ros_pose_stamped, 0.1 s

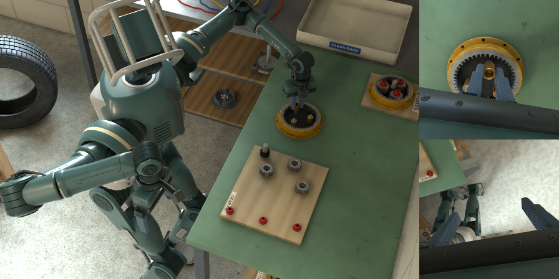R 260 -325 335, 0 0 -100, 0 -100 0, 110. L 392 442 55, 0 0 -100, 75 66 0, 21. Base. Camera 730 -944 1500, -29 58 -76, 90 43 -2
right_pose: {position: {x: 0.2599, y: -0.3253, z: 0.3352}, orientation: {x: -1.000, y: 0.000, z: 0.000, w: 0.000}}
right_gripper: {position: 0.1100}
left_pose: {position: {x: 0.3923, y: 0.4419, z: 0.0548}, orientation: {x: 0.412, y: 0.911, z: 0.002, w: 0.001}}
left_gripper: {position: 0.0205}
base: {forward: 0.0000, left: 0.0000, turn_left: 0.000}

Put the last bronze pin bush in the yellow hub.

right_pose: {position: {x: 0.2600, y: -0.3252, z: 0.3352}, orientation: {x: -1.000, y: 0.000, z: 0.000, w: 0.000}}
left_pose: {position: {x: 0.3923, y: 0.4419, z: 0.0438}, orientation: {x: 0.412, y: 0.911, z: 0.002, w: 0.001}}
left_gripper: {position: 0.0104}
base: {forward: 0.0000, left: 0.0001, turn_left: 0.000}
